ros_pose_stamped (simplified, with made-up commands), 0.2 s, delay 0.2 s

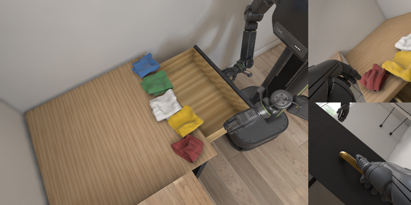R 271 -129 681, 81 21 -55, 53 13 83, 0, tips 55 80 67, 20 68 88, 4 71 93, -11 66 89, -27 58 76. L 504 209 976, 23 -9 -97, -97 2 -24, 68, tips 12 1 105, 18 -79 105, 3 -80 105, -11 -80 102, -23 -80 90. Base. Camera 873 429 1802, -11 -48 -87, -92 38 -9
right_pose: {position: {x: 0.2710, y: -0.1293, z: 0.6813}, orientation: {x: 0.539, y: 0.696, z: 0.377, w: 0.288}}
right_gripper: {position: 0.0000}
right_thumb: {thumb_x: 0.0545, thumb_y: 0.0800, thumb_z: 0.0667}
right_index: {index_x: 0.0196, index_y: 0.0675, index_z: 0.0879}
right_middle: {middle_x: 0.0038, middle_y: 0.0710, middle_z: 0.0933}
right_ring: {ring_x: -0.0112, ring_y: 0.0656, ring_z: 0.0890}
right_little: {little_x: -0.0268, little_y: 0.0579, little_z: 0.0758}
left_pose: {position: {x: 0.5043, y: 0.2091, z: 0.9763}, orientation: {x: -0.691, y: 0.712, z: -0.116, w: 0.053}}
left_gripper: {position: 0.0681}
left_thumb: {thumb_x: 0.0122, thumb_y: 0.0012, thumb_z: 0.1046}
left_index: {index_x: 0.0175, index_y: -0.0793, index_z: 0.1053}
left_middle: {middle_x: 0.0031, middle_y: -0.0795, middle_z: 0.1052}
left_ring: {ring_x: -0.0106, ring_y: -0.0798, ring_z: 0.1023}
left_little: {little_x: -0.0231, little_y: -0.0796, little_z: 0.0900}
base: {forward: 0.0000, left: 0.0000, turn_left: 0.000}

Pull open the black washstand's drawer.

right_pose: {position: {x: 0.2509, y: -0.1313, z: 0.6818}, orientation: {x: 0.544, y: 0.686, z: 0.379, w: 0.298}}
right_thumb: {thumb_x: 0.0526, thumb_y: 0.0799, thumb_z: 0.0678}
right_index: {index_x: 0.0190, index_y: 0.0678, index_z: 0.0879}
right_middle: {middle_x: 0.0037, middle_y: 0.0709, middle_z: 0.0932}
right_ring: {ring_x: -0.0111, ring_y: 0.0655, ring_z: 0.0889}
right_little: {little_x: -0.0257, little_y: 0.0521, little_z: 0.0735}
left_pose: {position: {x: 0.5032, y: 0.2089, z: 0.9770}, orientation: {x: -0.691, y: 0.712, z: -0.116, w: 0.053}}
left_gripper: {position: 0.0683}
left_thumb: {thumb_x: 0.0123, thumb_y: 0.0013, thumb_z: 0.1046}
left_index: {index_x: 0.0175, index_y: -0.0792, index_z: 0.1053}
left_middle: {middle_x: 0.0031, middle_y: -0.0796, middle_z: 0.1051}
left_ring: {ring_x: -0.0106, ring_y: -0.0797, ring_z: 0.1023}
left_little: {little_x: -0.0235, little_y: -0.0808, little_z: 0.0894}
